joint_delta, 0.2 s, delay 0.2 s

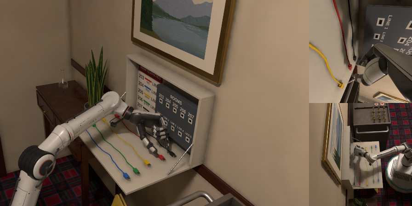R joints -41 18 65 -88 90 -21, 670 210 56, 27 -80 -53, 95 32 0, 25, tips 21 34 177, 22 98 178, 9 62 105, -14 57 94, -30 56 84. Torso joints 189. Base. Camera 298 -845 821, 27 86 -44, 96 -26 7

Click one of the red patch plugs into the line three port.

R501497522501483525501t500500500i499500500m500500500r500499500l500500500 B500500500
